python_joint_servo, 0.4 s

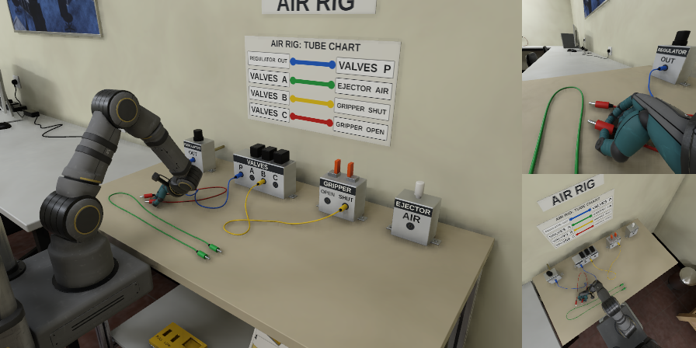R joints -8 32 -7 117 -103 -60 95, 400 184 1, -47 50 -73, 73 68 0, 3, tips 15 26 91, 16 46 93, 5 37 53. Torso joints 509. Base. Camera -292 -836 602, 71 58 -40, 62 -78 -3
arm.servo_j([-0.143, 0.551, -0.123, 2.041, -1.798, -1.043, 1.656])
arm.gripper.move(0.003)
arm.move_thumb(0.015, 0.026, 0.091)
arm.move_index(0.016, 0.046, 0.093)
arm.move_middle(0.005, 0.037, 0.053)
torso.move(0.509)
base.move(0.000, 0.000, 0.000)

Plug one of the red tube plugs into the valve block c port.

arm.servo_j([-0.106, 0.360, -0.195, 2.103, -1.816, -1.031, 1.822])
arm.gripper.move(0.000)
arm.move_thumb(0.017, 0.045, 0.078)
arm.move_index(0.021, 0.025, 0.074)
